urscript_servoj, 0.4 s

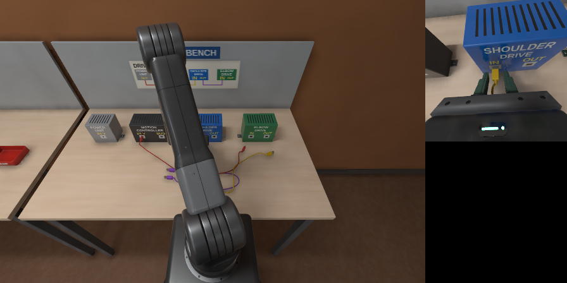R joints -20 59 106 29 -31 -11, 575 71 52, 70 -1 -71, 0 -100 1, 32. Torso joints 537. Base. Head 0 48. Camera -89 1 777, 67 0 -74, 0 -100 0
servoj([-0.3559, 1.0306, 1.8416, 0.5140, -0.5341, -0.1939])
rq_move(181)
set_torso([0.537])
set_base([0.000, 0.000, 0.0000])
set_head([-0.0005, 0.8371])

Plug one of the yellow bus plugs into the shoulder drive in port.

servoj([-0.3550, 1.0294, 1.8504, 0.4928, -0.5473, -0.1808])
